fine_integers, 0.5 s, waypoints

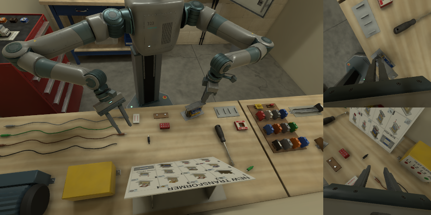R 533 -341 112, 53 21 -82, 36 -93 0, 50. L 516 129 111, 0 0 -100, 85 -52 0, 9. Base. Camera 900 -340 775, -51 27 -82, 38 92 6
53269,-34117,11196,-28476,-5305,-8943,4970,51594,12882,11062,-27408,-15336,-12,931,0,0,0

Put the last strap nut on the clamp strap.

53274,-34120,11194,-28472,-5304,-8946,4970,51084,11954,11301,-27408,-15337,-4,731,-3,9,5
